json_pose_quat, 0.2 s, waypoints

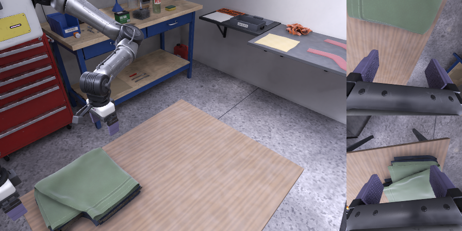R 456 -292 196, 0 0 -100, -99 12 0, 94. L 467 67 236, 0 0 -100, -99 12 0, 94. Base. Camera 1044 -328 822, -44 63 -64, 82 57 0
{"right": {"position": [0.456, -0.292, 0.196], "rotation": [0.000, 0.662, -0.749, -0.002], "gripper": 0.094}, "left": {"position": [0.467, 0.067, 0.236], "rotation": [0.002, -0.664, 0.748, -0.001], "gripper": 0.094}, "base": [0.000, 0.000, 0.000]}

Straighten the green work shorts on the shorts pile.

{"done": true}
